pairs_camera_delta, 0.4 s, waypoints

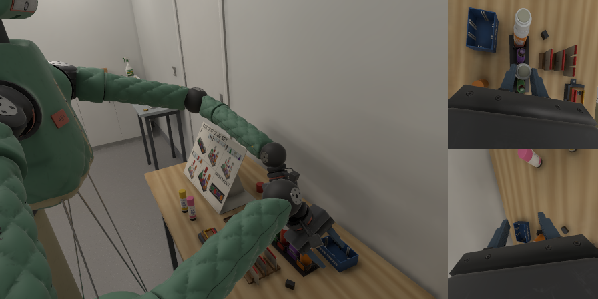R 263 258 682, 64 71 30, -72 69 -10, 60. L 210 223 920, 20 98 -5, -95 19 -24, 29. Base. Camera 756, -7 -90 -44

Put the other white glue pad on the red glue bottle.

R: position x=+0 y=+0 z=+0 rotation rx=+0.0 ry=+0.0 rz=+0.1 | L: position x=-2 y=-1 z=+0 rotation rx=+0.6 ry=-0.1 rz=+0.3 grip=+18 | base forward=+0 left=+0 turn_left=+0.0
